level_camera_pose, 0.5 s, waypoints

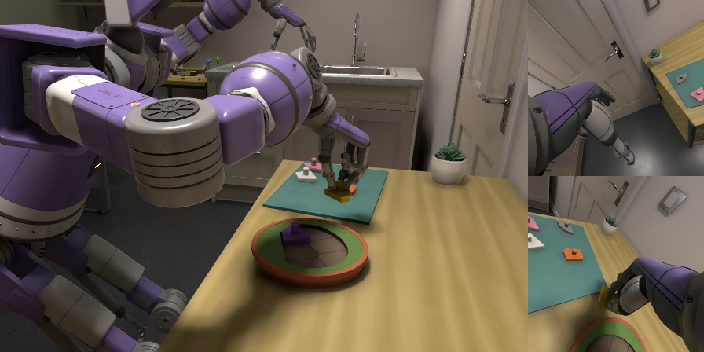R 140 282 732, 0 100 0, 94 0 35, 7, tips 15 33 125, 24 55 126, 6 57 125, -10 40 63. L 81 102 1320, 0 100 0, -100 0 7, 96, tips 15 12 123, 21 -106 124, 4 -106 125, -13 -107 122. Base. Camera 381, 0 35 94, 100 -1 0
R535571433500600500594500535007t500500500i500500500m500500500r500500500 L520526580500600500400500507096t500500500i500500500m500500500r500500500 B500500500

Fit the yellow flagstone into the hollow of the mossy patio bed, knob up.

R529570419500600500596500470000t500503499i499498499m500499500r500500501
